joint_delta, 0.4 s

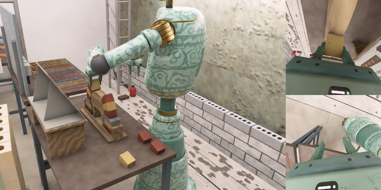R joints 45 72 -80 121 83 -81 2, 296 -332 181, -1 0 -100, -96 27 1, 59. L joints 65 33 -83 104 85 -88 -129, 443 82 247, 18 -20 -96, 72 70 -1, 50. Torso joints 473. Base. Camera -108 1388 800, 17 -90 -41, -98 -20 2

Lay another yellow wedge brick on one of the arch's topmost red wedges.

L493492499485491508492515 B500500500
